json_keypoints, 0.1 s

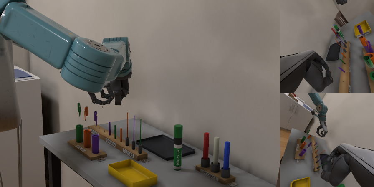R 410 -195 996, 7 8 -99, 67 74 10, 4, tips 17 33 106, 18 61 108, 7 43 74. L 511 88 904, 8 -8 -99, -67 73 -11, 0, tips 17 -37 106, 19 -52 108, 7 -44 67. Base. Camera -284 -1341 1384, 54 80 -26, 83 -55 1
{"right": {"points": [401.3, -204.0, 1115.1, 401.7, -203.6, 994.5, 417.8, -185.9, 997.0], "thumb": [17.2, 33.1, 106.2], "index": [18.0, 60.9, 107.8], "middle": [6.6, 43.4, 74.3]}, "left": {"points": [501.4, 96.9, 1023.1, 504.0, 95.1, 902.8, 517.5, 80.5, 904.9], "thumb": [17.3, -36.9, 106.1], "index": [19.1, -52.0, 107.8], "middle": [6.6, -44.0, 66.8]}, "base": [0.0, 0.0, 0.000]}

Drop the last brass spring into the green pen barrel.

{"right": {"points": [400.9, -203.9, 1115.4, 401.6, -203.7, 994.8, 417.8, -185.8, 997.4], "thumb": [17.2, 32.7, 106.1], "index": [18.2, 61.6, 107.7], "middle": [6.0, 43.5, 74.2]}, "left": {"points": [476.8, 91.4, 1058.6, 478.3, 89.9, 938.2, 493.7, 77.1, 940.3], "thumb": [17.7, -39.1, 105.0], "index": [19.0, -49.7, 106.6], "middle": [6.6, -44.3, 66.7]}, "base": [-0.1, 0.2, 0.000]}
